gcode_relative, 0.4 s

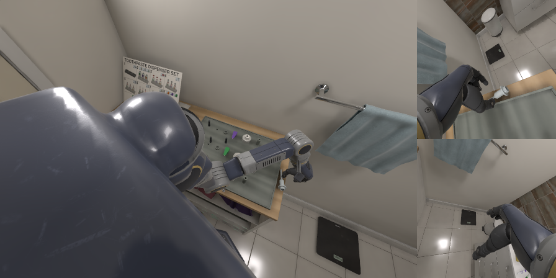R 412 -361 289, 0 0 -100, 100 9 0, 96, tips 15 -12 123, 21 106 124, 4 106 125, -13 107 122, -28 104 102. L 514 96 76, -12 17 -98, -65 73 21, 24, tips 15 -19 124, 15 -74 126, 6 -43 74, -10 -40 66, -22 -39 59. Base. Head 58 53. Camera 73 62 720, 31 50 -80, 85 -53 0

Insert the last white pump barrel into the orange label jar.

T2 G91 G1 X-15.1 Y-2.8 Z-38.8 A0.7 B-0.8 C-0.6 S15.6
T2 M100 (thumb) 0.1 -3.8 -0.5
T2 M100 (index) 0.1 5.9 -1.4
